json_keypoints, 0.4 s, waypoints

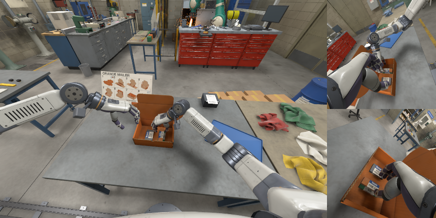R 520 -4 887, 0 0 -100, 14 99 0, 44, tips 15 17 124, 21 76 125, 4 77 125, -13 77 122, -27 79 109. L 436 136 1071, -12 -19 -97, -34 93 -14, 50, tips 15 -14 124, 21 -80 126, 4 -79 125, -12 -80 121, -28 -82 110. Base. Head -2 45. Camera 131 -4 1460, 71 -3 -70, -4 -100 0
{"right": {"points": [519.8, -3.8, 1007.5, 515.7, -35.8, 887.5, 524.7, 27.9, 887.4], "thumb": [15.0, 17.1, 124.3], "index": [21.3, 76.2, 125.4], "middle": [3.6, 76.7, 125.3], "ring": [-12.9, 76.6, 121.6], "little": [-27.4, 78.6, 109.5]}, "left": {"points": [450.6, 159.1, 1187.9, 424.3, 168.2, 1066.0, 448.1, 103.3, 1076.1], "thumb": [15.0, -14.3, 124.4], "index": [21.5, -79.5, 125.5], "middle": [3.5, -78.9, 125.5], "ring": [-12.1, -79.8, 121.3], "little": [-27.6, -81.7, 109.6]}, "base": [0.0, 0.0, 0.000], "head": [-0.043, 0.782]}

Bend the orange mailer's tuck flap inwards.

{"right": {"points": [520.1, -3.6, 1024.1, 515.6, -35.6, 904.2, 524.6, 28.0, 904.1], "thumb": [15.0, 16.5, 124.3], "middle": [3.6, 77.2, 125.2], "ring": [-12.9, 76.7, 121.5], "little": [-27.3, 78.4, 109.4]}, "left": {"points": [450.6, 159.1, 1187.9, 424.4, 168.3, 1066.0, 448.2, 103.3, 1076.1], "thumb": [14.8, -14.0, 124.8], "index": [21.6, -80.0, 125.3], "middle": [3.6, -78.6, 125.3], "ring": [-12.1, -80.0, 121.3], "little": [-27.7, -81.9, 109.6]}}
